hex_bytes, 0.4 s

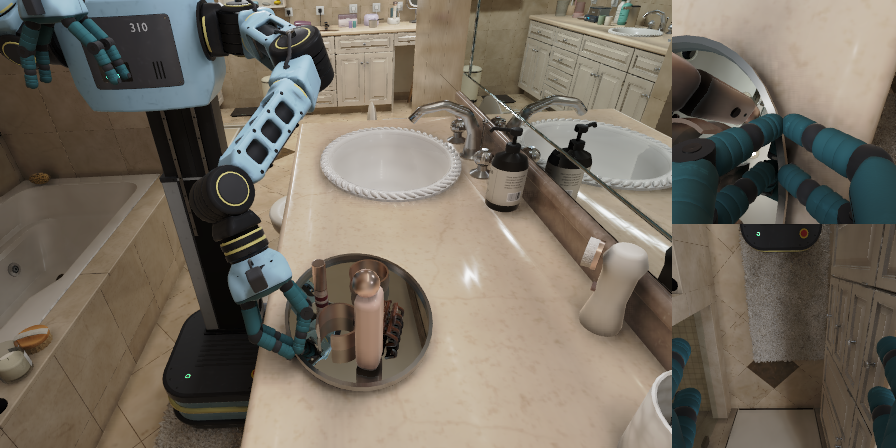R -424 132 681, 0 100 0, 100 0 1, 112, tips 19 -66 131, 19 66 131, -19 66 131, -19 -66 131. L -82 434 378, 36 85 -40, -91 22 -35, 0, tips 19 6 131, 19 -7 131, -19 -14 132, -19 4 130. Camera 1420, -2 54 84, 100 5 0

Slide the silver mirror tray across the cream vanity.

800800800800800800000800800800800800800800800800800800800800800800800800800CC38008E481580071F81F80075B8138008E981C
